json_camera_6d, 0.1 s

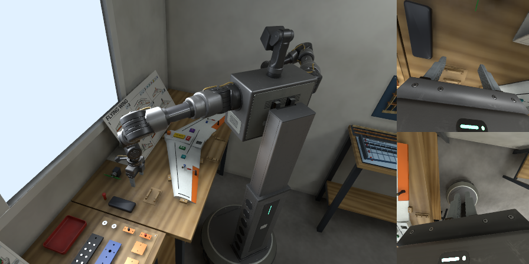R 432 -172 1765, -4 78 62, 100 0 7, 12. L -318 244 1330, -5 78 62, 32 -58 75, 76. Base. Camera 1116, 4 -78 -62
{"right": {"position": [0.432, -0.172, 1.765], "rotation": [-0.049, -0.625, 0.779, 0.998, 0.004, 0.066], "gripper": 0.012}, "left": {"position": [-0.318, 0.244, 1.330], "rotation": [-0.948, -0.231, 0.220, 0.316, -0.582, 0.750], "gripper": 0.076}, "base": [0.000, 0.000, 0.000]}

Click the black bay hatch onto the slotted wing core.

{"right": {"position": [0.432, -0.172, 1.766], "rotation": [-0.049, -0.625, 0.779, 0.998, 0.004, 0.066], "gripper": 0.012}, "left": {"position": [-0.352, 0.276, 1.293], "rotation": [-0.948, -0.233, 0.218, 0.315, -0.580, 0.751], "gripper": 0.076}, "base": [0.000, 0.000, 0.000]}
